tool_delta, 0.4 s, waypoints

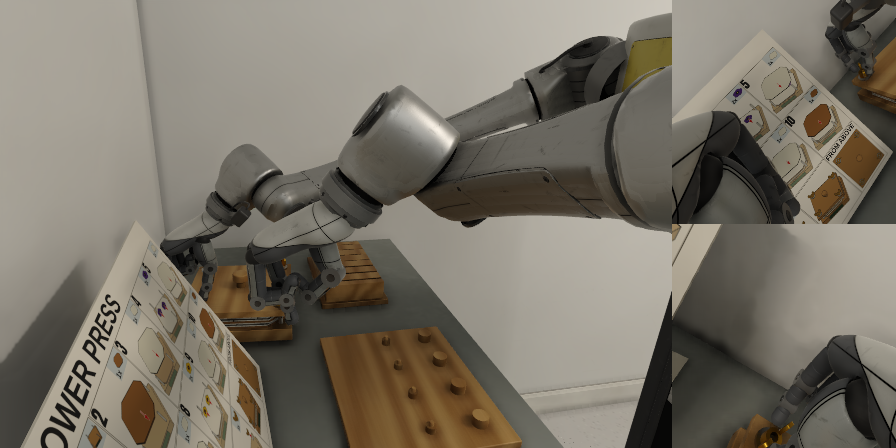R -243 360 656, -1 100 0, -100 -1 -6, 10, tips 15 31 135, 20 65 136, 7 49 68, -11 47 60. L -46 261 429, 0 100 0, 99 0 -13, 0, tips 23 -48 87, 19 -51 134, 6 -47 81, -11 -44 72. Base. Camera 454, 1 33 94, 100 -2 0

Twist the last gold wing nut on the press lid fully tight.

R499476455500500497503t500499499i497506499m500498511r500497509 L500500500t500500500i500499501m500500500r500500501 B500500500
